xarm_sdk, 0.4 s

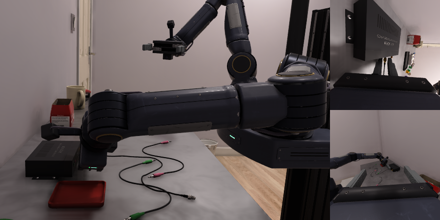R 397 -119 1074, 40 91 -7, 92 -40 1, 110. L 609 277 824, 25 -79 -56, 0 -58 81, 14. Camera 538 958 1058, -15 -97 -18, -99 14 6
right.set_servo_cartesian([397.1, -119.4, 1074.2, 174.8, -85.9, 71.4])
right.set_gripper_position(850)
left.set_servo_cartesian([609.2, 277.3, 823.9, 124.6, -8.6, 11.9])
left.set_gripper_position(111)

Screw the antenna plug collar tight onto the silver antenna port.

right.set_servo_cartesian([397.1, -119.7, 1074.0, 174.2, -86.0, 72.0])
left.set_servo_cartesian([608.6, 277.3, 823.8, 124.7, -8.6, 11.9])
left.set_gripper_position(65)
